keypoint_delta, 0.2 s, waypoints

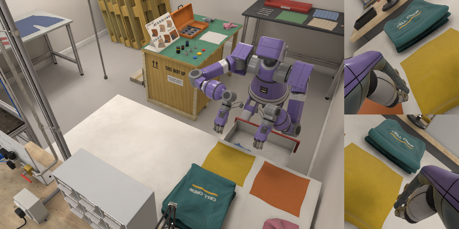R 279 1139 1114, 0 100 0, -53 0 -85, 0, tips 14 42 124, 21 52 125, 4 50 125, -13 50 121. L 466 1138 999, 0 100 0, 53 0 85, 0, tips 14 -44 124, 21 -53 126, 4 -52 125, -13 -51 122. Base. Camera 2067, -1 67 75, 100 2 0

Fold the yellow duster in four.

R497503495t501500500i499500500m500501500r500502501 L496503495t501500500i500502499m500499500r500499500 B500500500
